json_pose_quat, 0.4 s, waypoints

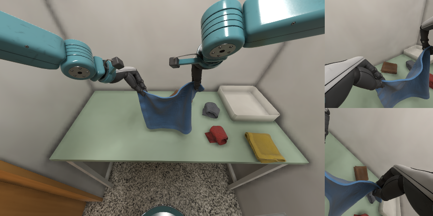R 488 -159 1119, 3 -12 -99, 98 -19 5, 0, tips 15 39 124, 22 49 125, 5 47 125. L 513 36 1084, -12 -50 -86, -98 21 1, 0, tips 12 -41 125, 21 -49 125, 2 -51 126. Base. Head -5 46. Camera 148 -7 1365, 69 -6 -72, -9 -100 0
{"right": {"position": [0.488, -0.159, 1.119], "rotation": [0.054, 0.771, 0.634, -0.027], "gripper": 0.000, "thumb": [0.015, 0.039, 0.124], "index": [0.022, 0.049, 0.125], "middle": [0.005, 0.047, 0.125]}, "left": {"position": [0.513, 0.036, 1.084], "rotation": [0.212, 0.608, -0.747, 0.165], "gripper": 0.000, "thumb": [0.012, -0.041, 0.125], "index": [0.021, -0.049, 0.125], "middle": [0.002, -0.051, 0.126]}, "base": [0.000, 0.000, 0.000], "head": [-0.088, 0.803]}

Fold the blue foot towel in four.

{"right": {"position": [0.476, -0.163, 1.109], "rotation": [0.059, 0.733, 0.676, -0.050], "thumb": [0.019, 0.072, 0.108], "index": [0.018, 0.028, 0.114], "middle": [0.005, 0.036, 0.119]}, "left": {"position": [0.498, 0.034, 1.091], "rotation": [0.129, 0.624, -0.764, 0.099], "thumb": [0.019, -0.077, 0.107], "index": [0.018, -0.029, 0.114], "middle": [0.005, -0.040, 0.119]}}
